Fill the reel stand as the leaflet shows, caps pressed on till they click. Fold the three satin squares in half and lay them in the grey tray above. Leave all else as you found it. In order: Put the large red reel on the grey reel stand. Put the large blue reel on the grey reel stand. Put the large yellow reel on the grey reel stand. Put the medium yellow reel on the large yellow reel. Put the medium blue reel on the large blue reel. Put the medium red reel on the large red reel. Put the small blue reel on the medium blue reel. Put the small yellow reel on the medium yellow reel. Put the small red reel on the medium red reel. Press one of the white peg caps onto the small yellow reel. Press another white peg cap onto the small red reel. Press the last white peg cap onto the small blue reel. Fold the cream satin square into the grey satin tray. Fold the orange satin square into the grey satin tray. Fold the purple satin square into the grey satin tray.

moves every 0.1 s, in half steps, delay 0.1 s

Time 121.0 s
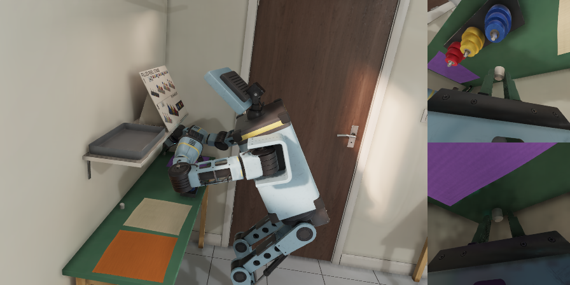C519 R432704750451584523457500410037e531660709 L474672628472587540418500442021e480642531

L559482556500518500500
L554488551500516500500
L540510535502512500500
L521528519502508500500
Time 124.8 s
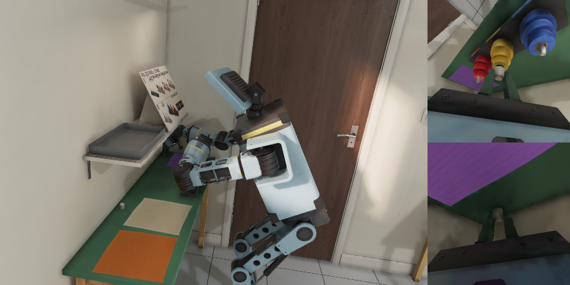C519 R432705750451584523457500410021e531660709 L488681641478587544411500455021e483647543

L500522498
L500524498
L500526498
L500526498
hold
L500528498
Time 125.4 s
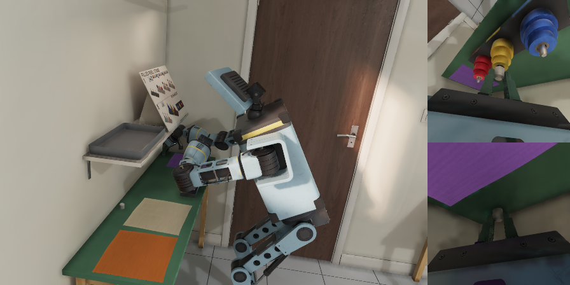C519 R432704750451584523457500410021e531660709 L488681641477586545411500455021e483648543

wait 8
L500524498
L500520498
L498514498
L498508498
L498502498
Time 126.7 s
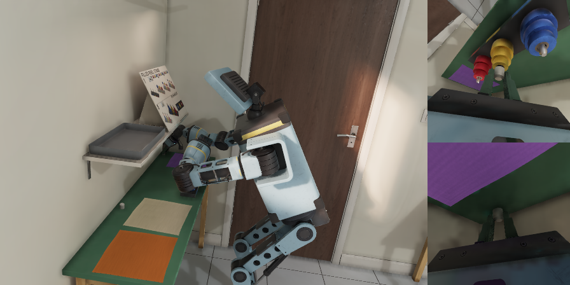C519 R432705751451584523457500410021e531660709 L488681641478587544411500455021e483648543

L498496498
L498490498
L498486498
L498488498
